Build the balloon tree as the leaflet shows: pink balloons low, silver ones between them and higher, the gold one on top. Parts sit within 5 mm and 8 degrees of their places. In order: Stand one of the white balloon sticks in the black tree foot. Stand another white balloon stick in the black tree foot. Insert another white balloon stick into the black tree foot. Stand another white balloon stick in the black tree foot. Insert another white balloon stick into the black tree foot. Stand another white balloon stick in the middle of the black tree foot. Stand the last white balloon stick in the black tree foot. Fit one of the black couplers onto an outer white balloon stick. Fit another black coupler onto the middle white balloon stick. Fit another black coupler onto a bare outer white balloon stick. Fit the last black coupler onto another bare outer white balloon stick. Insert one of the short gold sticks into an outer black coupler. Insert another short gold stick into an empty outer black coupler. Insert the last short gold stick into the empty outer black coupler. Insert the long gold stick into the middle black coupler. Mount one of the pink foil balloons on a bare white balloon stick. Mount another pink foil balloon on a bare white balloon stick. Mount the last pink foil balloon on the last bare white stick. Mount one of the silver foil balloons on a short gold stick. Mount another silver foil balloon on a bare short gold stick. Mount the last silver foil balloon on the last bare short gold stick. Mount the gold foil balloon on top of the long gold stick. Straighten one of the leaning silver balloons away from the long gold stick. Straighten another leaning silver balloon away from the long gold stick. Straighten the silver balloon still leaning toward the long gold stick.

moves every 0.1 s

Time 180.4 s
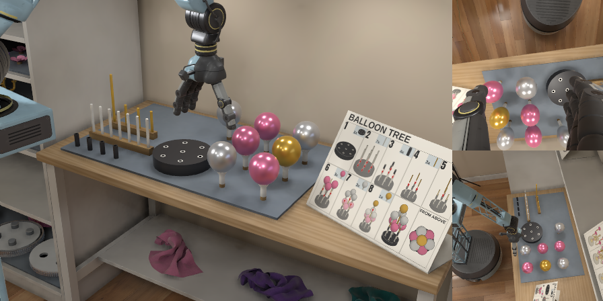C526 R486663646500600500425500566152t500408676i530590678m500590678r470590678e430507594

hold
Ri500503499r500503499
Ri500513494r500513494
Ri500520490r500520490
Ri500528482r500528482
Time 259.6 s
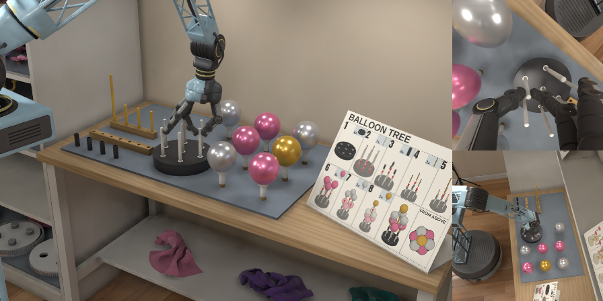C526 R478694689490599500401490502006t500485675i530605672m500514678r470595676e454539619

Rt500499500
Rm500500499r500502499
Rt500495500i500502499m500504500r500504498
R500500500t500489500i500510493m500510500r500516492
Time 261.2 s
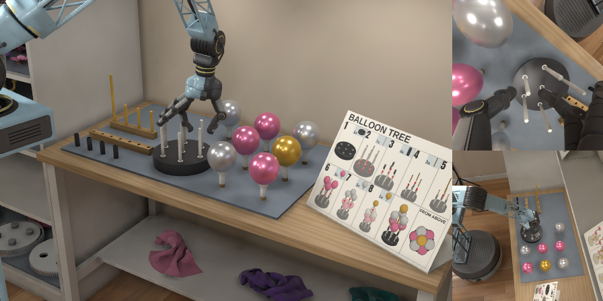C526 R478690689490599500401490502042t500466676i530624657m500531678r470624657e453536617

R481464505500498500500
R467468508500497500500
R455479511500497500500
R449490513500497500500
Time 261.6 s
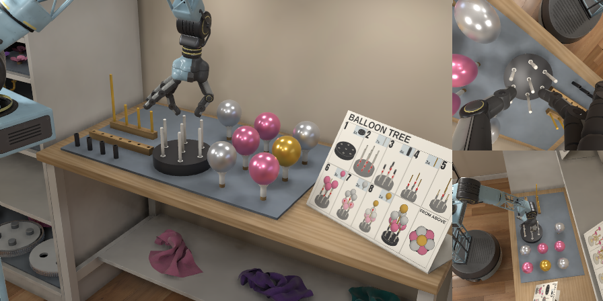C526 R465677692490600500400490498042t500466676i530625657m500531678r470624657e444525616

R446500514500497500500
R446506514500496500500
R447510513499496500500
R448514513500497500500
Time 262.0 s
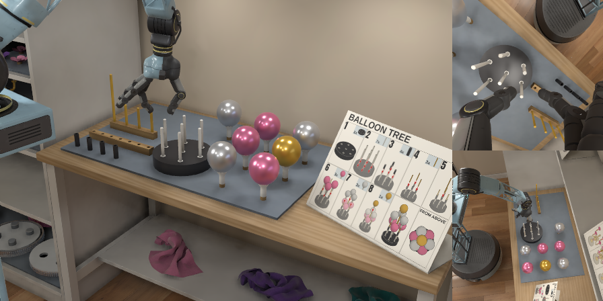C526 R443678697491600499401491493042t500466676i530625657m500531678r470624657e436521624

R449518512500497500500
R450522511500497500500
R451525512500497500500
R454529512500497500500
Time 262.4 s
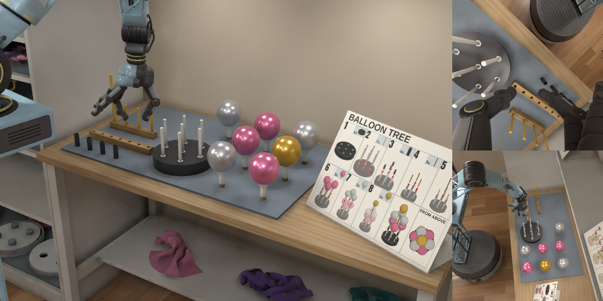C526 R422687701492600499401492489042t500466676i530625657m500531678r470624657e429523637

R458531510500497500500
R466532508
R475531506501498500500
R485529503501498500500
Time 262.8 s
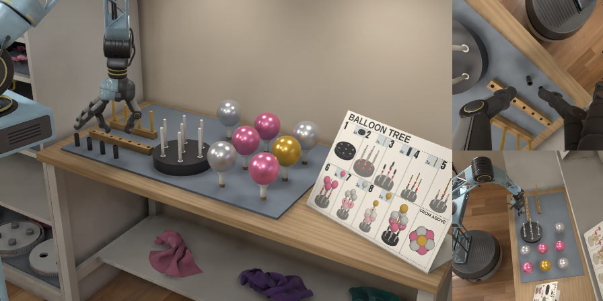C526 R408701705492600498401492486042t500466676i530625657m500531678r470624657e423530652

R493523501
R497515501
R500508501
hold
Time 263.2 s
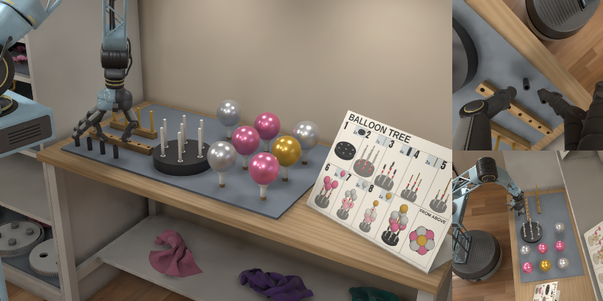C526 R406708705492600499401492485042t500466676i530625657m500531678r470624657e422535657

R500501499
hold
hold
hold
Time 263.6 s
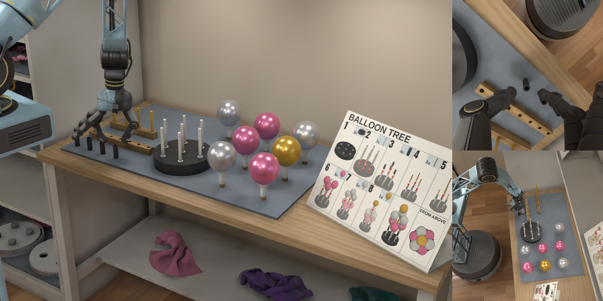C526 R406708705492600499401492485042t500466676i530625657m500531678r470624657e422535657

R500507500t500503500m500497500
R500514500t500504500m500496500
R500519500t500504500
R500518500t500504500m500496500
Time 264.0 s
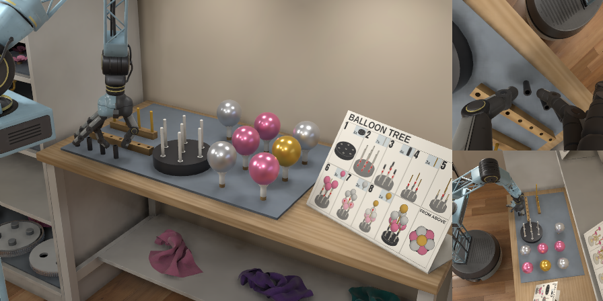C526 R406713705492600499401492485036t500469676i530625657m500528678r470624657e422538660

R500513499500499500500t500504500m500496500
R500508500t500504500m500496500
Rt500504500m500496500
Rt500504500m500496500
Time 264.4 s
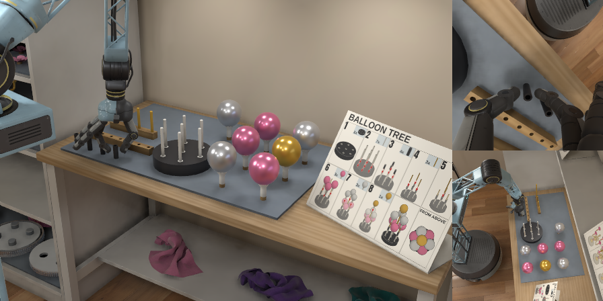C526 R406717705492600498402492484027t500473675i530625657m500524678r470624657e422541663

R500500500t500504500m500496500
Rt500504500m500496500
Rt500504500m500496500
Rt500504500m500496500
Rt500504500m500496500
Rt500504500m500496500
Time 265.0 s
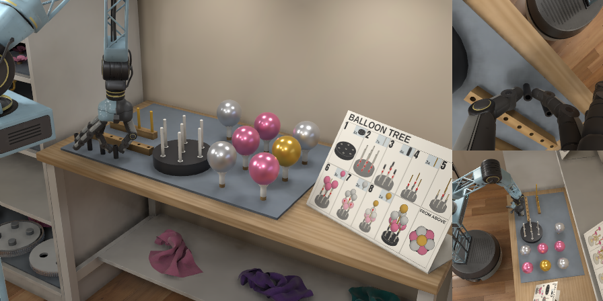C526 R406717705492600499402492484015t500479676i530625657m500518678r470624657e422541663

R500498500t500503499i500499501m500495498
R500492500t500510496i500496504m500483493r500494505
R501483499t500518492i500493506m500471486r500493506
R507475498t500520491i500492507m500470485r500492506
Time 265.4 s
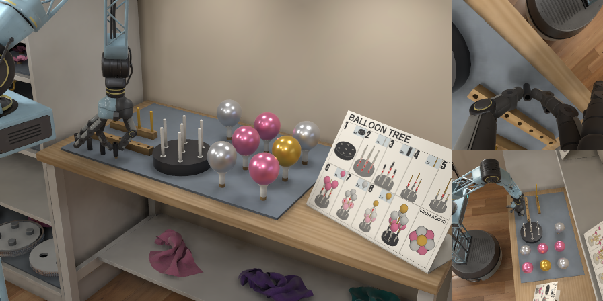C526 R406715705492600499402492484011t500481675i530623659m500515677r470622659e422539661

R514469496t500521491i500492506m500470485r500492506
R526465493i500492506r500492506
R535462491t500520491i500492506r500492505
R542462490i500492505r500492505
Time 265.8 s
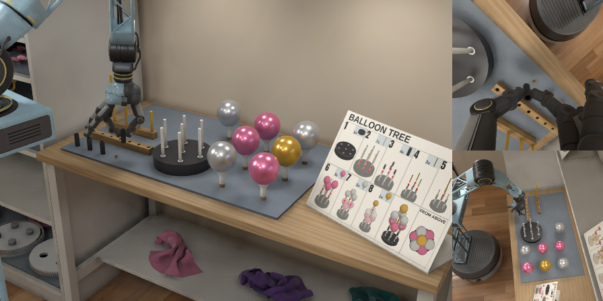C526 R415700703493600499402492484009t500482675i530612667m500515677r470611667e428530647

R543464490i500493505r500492505
R544465489i500496502r500492505
R544467489i500496502r500492505
R546467489i500501499r500492504
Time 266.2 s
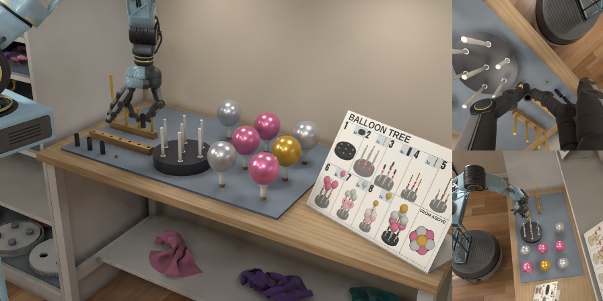C526 R433685699492600499402492484009t500482675i530603673m500515677r470602673e435523630

R546469489
R548470489
R548472488i500506496r500497501
R549475488
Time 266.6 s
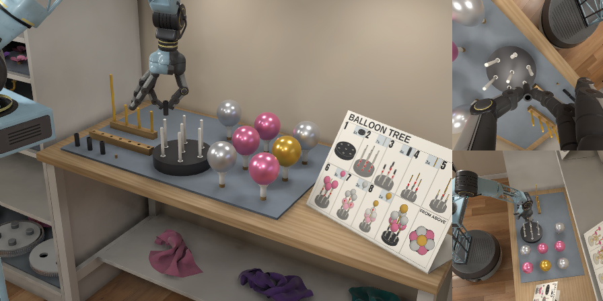C526 R453672695492600499402492484009t500482675i530603673m500515677r470596676e439520617

R549478487
R547485488
R543493489
R531507492
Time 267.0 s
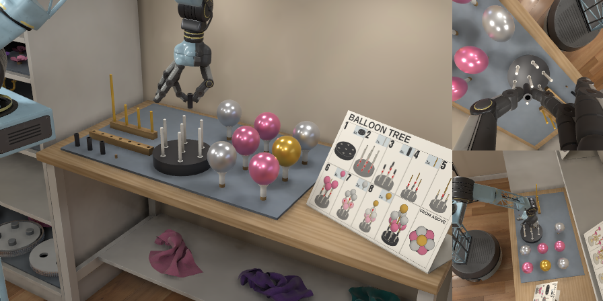C526 R472666690491600499402491484009t500482675i530603673m500515677r470594676e444522609

R519516496
R508517498
R503512500
R500506500
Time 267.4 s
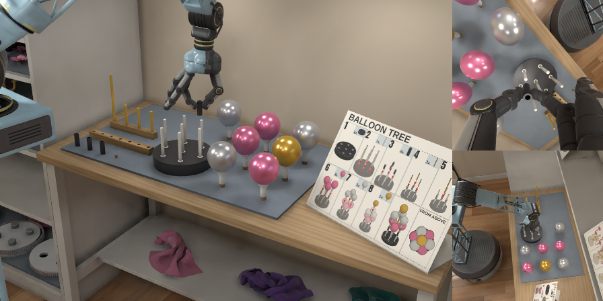C526 R478671689491600499402491484009t500482675i530603673m500515677r470594676e448527610

R499503500
hold
hold
hold
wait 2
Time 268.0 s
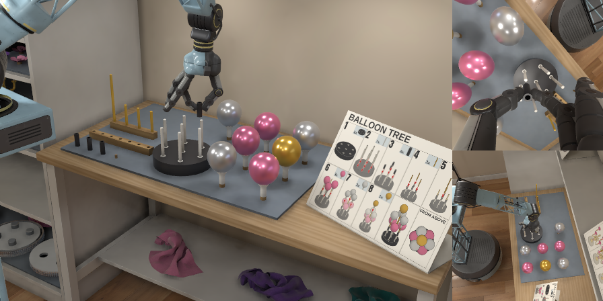C526 R478672689492600499402492484009t500482675i530603673m500515677r470594676e448527610

R499507500
R499515501500500499500
R499522501
R499521501
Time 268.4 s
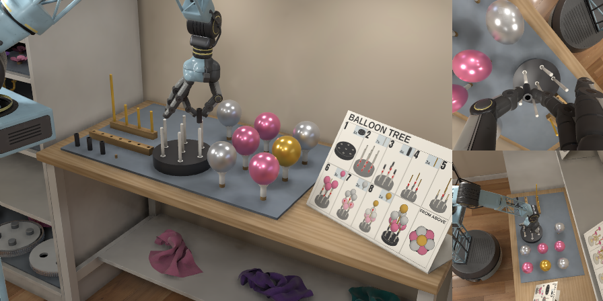C526 R477677690493600499402492484009t500482675i530603673m500515677r470594676e449529613

R499517499500500499500
R500512500
R500508501
R500506500
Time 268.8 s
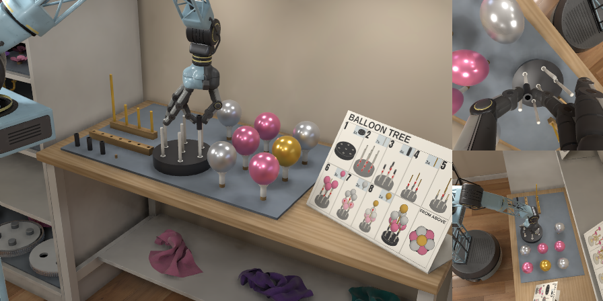C526 R477683689493600498402493484009t500482675i530603673m500515677r470594676e451532615

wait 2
R500500500
hold
R500501500
R500505500
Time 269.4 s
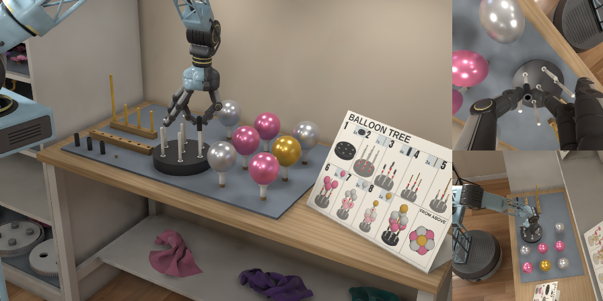C526 R477684689493600499401493484009t500482675i530603673m500515677r470594676e451533615

R500510500
R500511500
R500508500
hold
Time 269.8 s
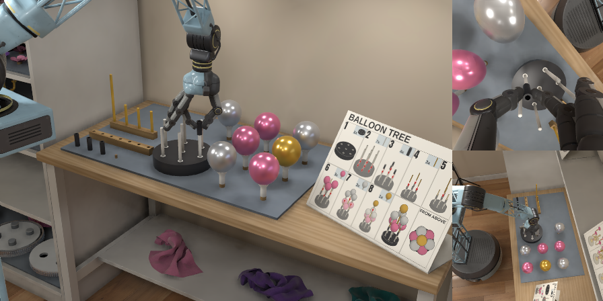C526 R477688689493600499402493484009t500482675i530603673m500515677r470594676e452535616

hold
hold
Rt500510496i500502499m500484494
Rt500499500i500501500m500499500
Rm500501500
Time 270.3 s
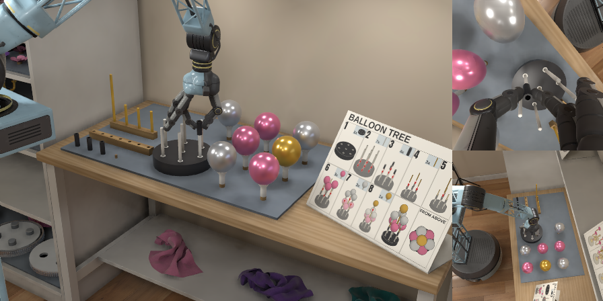C526 R477688689494600499401493484011t500481675i530604673m500515677r470594676e452535616

hold
Rt500499500i500499500
Ri500500501m500501500r500502499
Rt500494500i500504498m500505500r500506497
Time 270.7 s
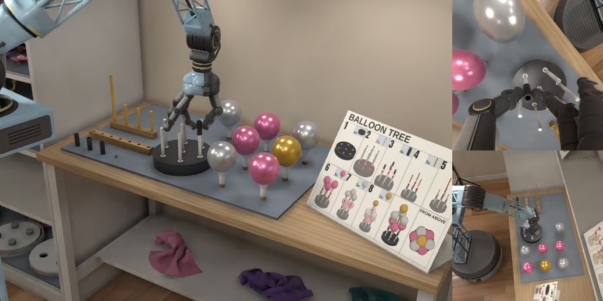C526 R477688689493600499401493484014t500480675i530603673m500517677r470594676e452535616

Rt500489500i500512492m500511500r500517491
Rt500486500i500514490m500513500r500520488
R500500500t500490501i500510493r500519488
Ri500511491r500513490
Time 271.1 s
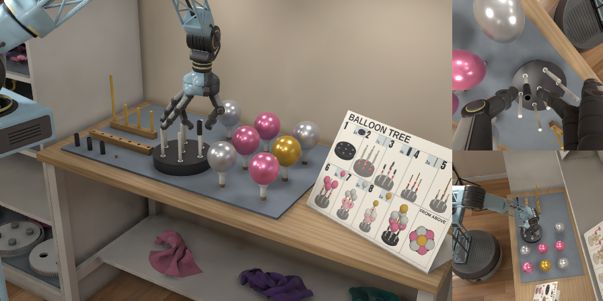C526 R477688689493600499401493484038t500468675i530613667m500529678r470614665e452535616

Ri500510492r500509493
Rr500506495
Ri500508493r500504497
R500496500
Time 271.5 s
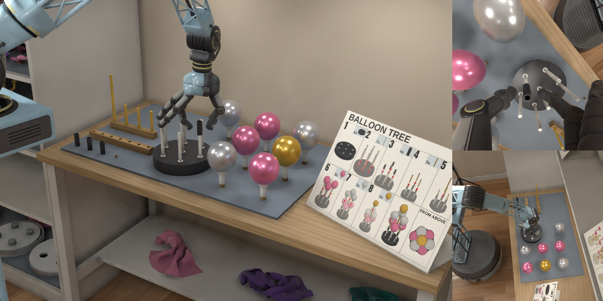C526 R477688689493600499401493484041t500466676i530622660m500531678r470623658e452535616

R500488500r500501499
R497478500
R493469501
R482469506500499500500
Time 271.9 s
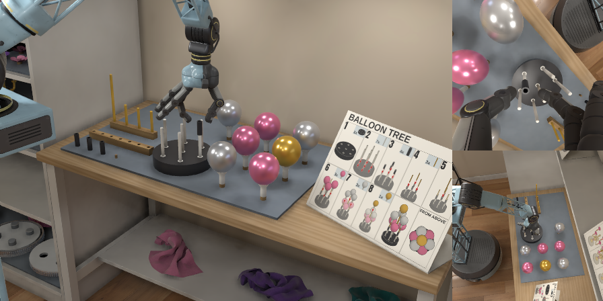C526 R477682689494600499401493484041t500466676i530623659m500531678r470624657e449530614

R467475511500497500500
R455486514500497501500
R449497516500497501500
R448506516500497501500
